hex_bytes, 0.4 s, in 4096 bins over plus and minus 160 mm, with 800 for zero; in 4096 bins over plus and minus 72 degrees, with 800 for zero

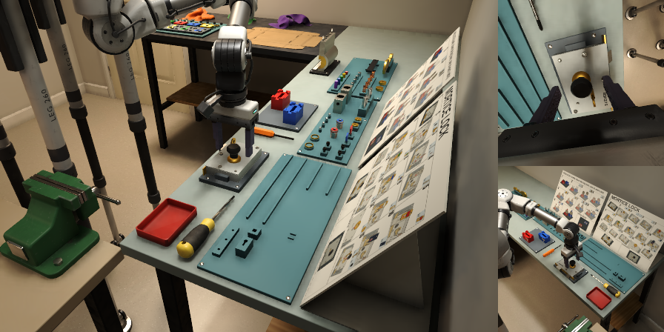R -44 466 770, 0 100 0, -90 0 44, 70. Camera 529, -1 56 83, 100 2 0

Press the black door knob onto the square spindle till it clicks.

8148265718008008005C4
